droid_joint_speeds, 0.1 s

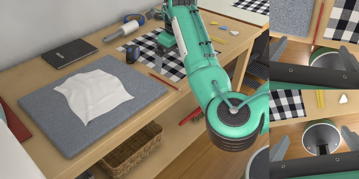R joints 105 16 -90 88 -75 94 -107, 578 7 278, 0 0 -100, 0 -100 0, 110. L joints 44 61 -35 110 70 -100 38, 556 395 116, 14 -3 -99, 5 -100 4, 110. Torso joints 591. Camera 102 962 590, 58 -51 -64, -69 -73 -4

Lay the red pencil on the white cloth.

[0.00, 0.00, 0.00, 0.01, 0.00, 0.00, 0.00, 0.00, 0.24, -0.06, -0.27, -0.03, -0.12, -0.01, 0.00, 0.00, 0.004]
